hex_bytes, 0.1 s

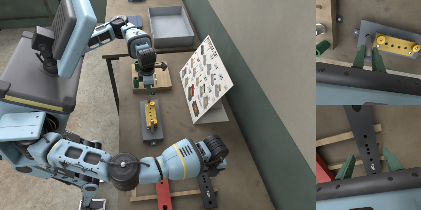R 188 869 393, 0 100 0, 99 0 11, 66. L -56 798 814, 0 100 0, 12 0 -99, 17. Base. Camera 1757, -1 75 67, 100 1 0

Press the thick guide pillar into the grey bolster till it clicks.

80080080080080080066B80280182C800800800FFF800800800
